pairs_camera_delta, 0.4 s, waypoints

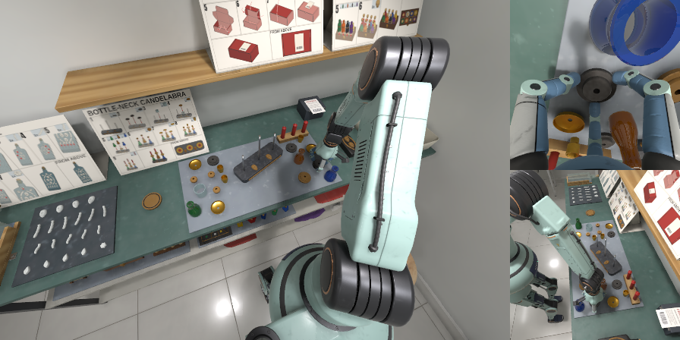R 308 -32 881, 0 54 84, -98 17 -11, 51, tips 0 -31 146, 30 18 146, -30 17 146. Base. Head -20 57. Camera 746, 0 -54 -84

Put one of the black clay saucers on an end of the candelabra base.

position x=-5 y=-13 z=-18 rotation rx=-0.1 ry=+0.0 rz=+0.0 grip=-15 thumb thumb_x=+0 thumb_y=+14 thumb_z=-5 index index_x=-16 index_y=-9 index_z=-5 middle middle_x=+18 middle_y=-10 middle_z=-6
